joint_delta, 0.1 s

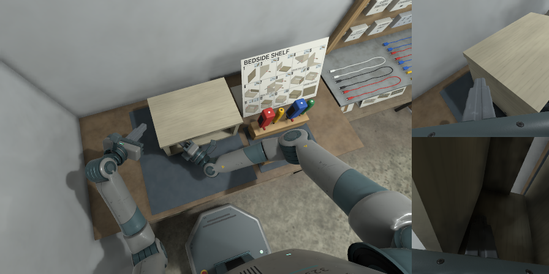R joints 46 11 -106 77 -70 -60 33, 644 132 984, 83 54 11, 14 -1 -99, 0. L joints 12 7 9 112 40 -80 146, 658 216 1043, 67 -47 -57, -58 -82 0, 0. Torso joints 921. Base. Camera 269 78 1810, 33 -11 -94, -31 -95 0

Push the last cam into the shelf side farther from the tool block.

R498515498518495498499501 L500500500500500500500501 B500500500
